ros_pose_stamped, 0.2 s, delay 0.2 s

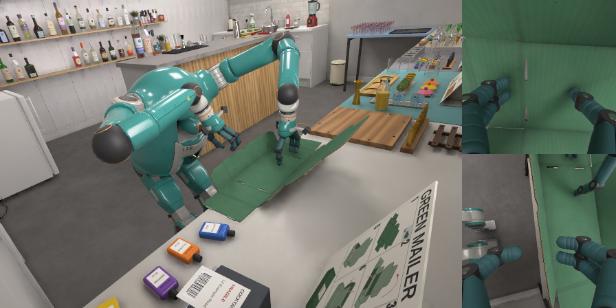R 381 -48 890, 24 34 -91, 97 -7 23, 44, tips 0 -31 129, 12 30 131, -12 30 131. L 515 117 819, -4 2 -100, 2 -100 -3, 85, tips 0 52 145, 12 -50 146, -12 -50 147. Base. Camera 980 -674 1326, -61 64 -47, 76 64 -11
right_pose: {position: {x: 0.3808, y: -0.0481, z: 0.8899}, orientation: {x: -0.699, y: -0.682, z: -0.211, w: 0.039}}
right_gripper: {position: 0.0444}
right_thumb: {thumb_x: 0.0000, thumb_y: -0.0314, thumb_z: 0.1294}
right_index: {index_x: 0.0115, index_y: 0.0301, index_z: 0.1305}
right_middle: {middle_x: -0.0115, middle_y: 0.0301, middle_z: 0.1307}
left_pose: {position: {x: 0.5154, y: 0.1173, z: 0.8193}, orientation: {x: -1.000, y: -0.008, z: 0.021, w: 0.013}}
left_gripper: {position: 0.0855}
left_thumb: {thumb_x: 0.0000, thumb_y: 0.0524, thumb_z: 0.1449}
left_index: {index_x: 0.0115, index_y: -0.0501, index_z: 0.1464}
left_middle: {middle_x: -0.0115, middle_y: -0.0502, middle_z: 0.1467}
base: {forward: 0.0000, left: 0.0000, turn_left: 0.000}

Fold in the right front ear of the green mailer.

right_pose: {position: {x: 0.3814, y: -0.1465, z: 0.8804}, orientation: {x: -0.678, y: -0.683, z: -0.229, w: 0.149}}
right_gripper: {position: 0.0447}
right_thumb: {thumb_x: 0.0000, thumb_y: -0.0310, thumb_z: 0.1297}
right_middle: {middle_x: -0.0115, middle_y: 0.0302, middle_z: 0.1306}
left_pose: {position: {x: 0.5131, y: 0.1185, z: 0.8116}, orientation: {x: -0.999, y: -0.006, z: 0.025, w: 0.028}}
left_gripper: {position: 0.0866}
left_thumb: {thumb_x: 0.0000, thumb_y: 0.0539, thumb_z: 0.1453}
left_index: {index_x: 0.0115, index_y: -0.0499, index_z: 0.1463}
left_middle: {middle_x: -0.0115, middle_y: -0.0501, middle_z: 0.1468}
base: {forward: -0.0001, left: 0.0000, turn_left: 0.000}
